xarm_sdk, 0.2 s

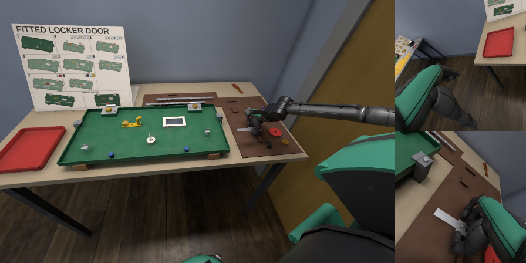R 447 -536 2, 0 0 -100, 92 -40 0, 21, tips 17 22 106, 17 72 107, 6 43 74, -10 40 66, -21 39 60. L 399 399 260, 1 -1 -100, -94 -34 -1, 96, tips 15 12 123, 21 -106 124, 4 -106 125, -13 -107 122, -28 -104 102. Base. Head -30 40. Camera 117 -42 499, 60 -38 -70, -49 -87 5
right.set_servo_cartesian([446.7, -535.9, 1.8, -180.0, -0.1, 66.4])
right.set_gripper_position(184)
right.move_thumb(16.6, 22.0, 106.5)
right.move_index(16.7, 71.9, 107.4)
right.move_middle(6.2, 43.5, 74.1)
right.move_ring(-9.8, 40.3, 66.1)
right.move_little(-21.5, 39.1, 59.6)
left.set_servo_cartesian([398.9, 398.7, 259.7, -179.7, -0.5, -69.9])
left.set_gripper_position(850)
left.move_thumb(15.1, 12.0, 123.1)
left.move_index(21.1, -105.7, 124.2)
left.move_middle(4.0, -106.2, 125.3)
left.move_ring(-12.5, -106.9, 121.5)
left.move_little(-28.1, -104.4, 102.2)
base.move(0.0, 0.0, 0.0)
head.move(-29.7, 39.6)

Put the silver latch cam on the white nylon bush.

right.set_servo_cartesian([446.8, -536.2, 0.3, -180.1, 0.0, 66.3])
right.set_gripper_position(187)
right.move_thumb(16.7, 21.8, 106.5)
right.move_index(16.7, 72.6, 107.3)
right.move_ring(-9.8, 40.3, 66.2)
right.move_little(-21.4, 39.2, 60.0)
left.set_servo_cartesian([398.7, 398.9, 259.7, -179.7, -0.5, -69.9])
head.move(-29.6, 39.6)
